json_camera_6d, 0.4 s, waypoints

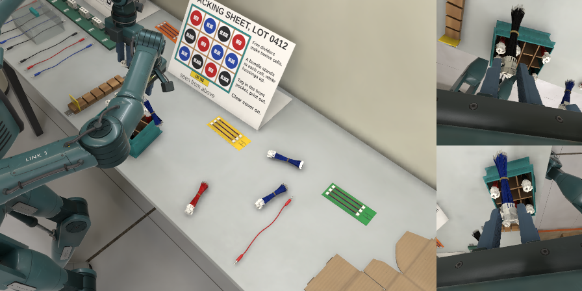R -206 -141 1258, -21 48 85, -57 65 -51, 24. L -275 -255 1351, -11 74 67, 82 44 -35, 24. Base. Camera 1132, 0 -62 -78
{"right": {"position": [-0.206, -0.141, 1.258], "rotation": [0.797, 0.588, -0.141, -0.568, 0.648, -0.508], "gripper": 0.024}, "left": {"position": [-0.275, -0.255, 1.351], "rotation": [0.555, -0.511, 0.656, 0.824, 0.443, -0.353], "gripper": 0.024}, "base": [0.000, 0.000, 0.000]}

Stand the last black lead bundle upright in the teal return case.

{"right": {"position": [-0.206, -0.140, 1.257], "rotation": [0.796, 0.588, -0.141, -0.569, 0.649, -0.506], "gripper": 0.014}, "left": {"position": [-0.255, -0.266, 1.360], "rotation": [0.550, -0.468, 0.692, 0.823, 0.446, -0.353], "gripper": 0.014}, "base": [0.000, 0.000, 0.000]}
